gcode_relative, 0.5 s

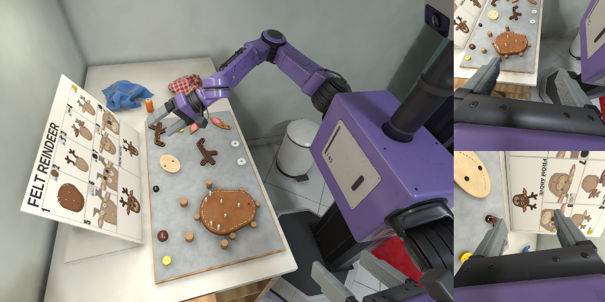R 618 -238 129, 84 10 -54, 50 27 82, 79. L 303 254 239, 17 -82 -55, -98 -9 -18, 94. Base. Camera 539 332 661, -15 -63 -76, -98 17 6

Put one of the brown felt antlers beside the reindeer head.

T1 G91 G1 X6.3 Y-12.1 Z-9.8 A20.9 B17.0 C-23.2 S68.4
